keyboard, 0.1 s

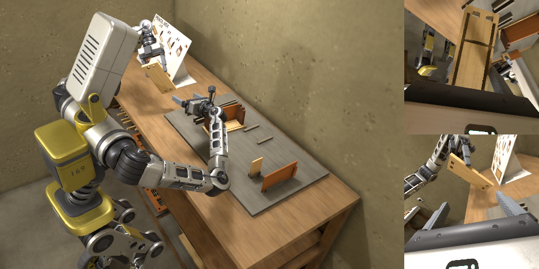R -35 806 1176, -64 12 76, 76 25 60, 104. L -175 776 1329, 27 72 -64, 91 -40 -7, 79. Base. Camera 1014, 3 65 76, 100 -5 0

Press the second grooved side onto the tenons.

R> w1 L> d5 r1 s4 k4 q2 j1 x10
